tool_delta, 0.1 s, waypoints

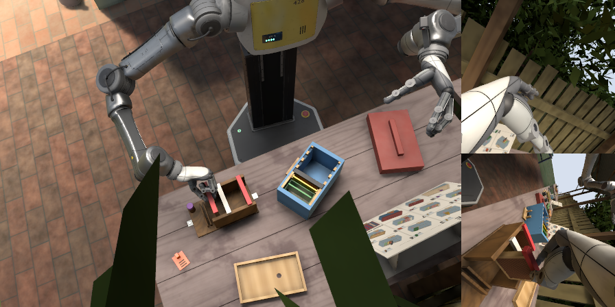R -207 1233 442, 27 77 -57, 93 -5 37, 3, tips 16 36 134, 17 64 135, 7 47 73, -11 44 64. L 326 811 477, -74 30 -60, -59 13 79, 104, tips 9 10 133, 25 -112 135, 6 -113 135, -11 -113 131. Base. Camera 1405, -10 90 43, 99 11 0

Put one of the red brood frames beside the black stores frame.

R469514463500500499497t501515495i502487496m500500498r500501497 L500500499 B500500500
